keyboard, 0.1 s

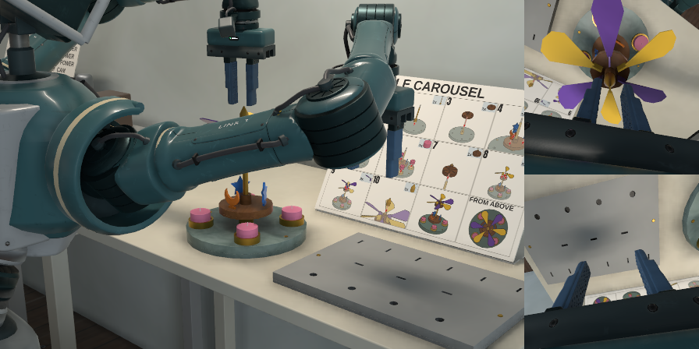R 163 319 1093, 0 100 0, -74 0 67, 60. L -39 255 1306, 0 100 0, -89 0 45, 26. Base. Camera 496, 0 29 96, 100 1 0

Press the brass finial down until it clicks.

L> d1 f5 s1
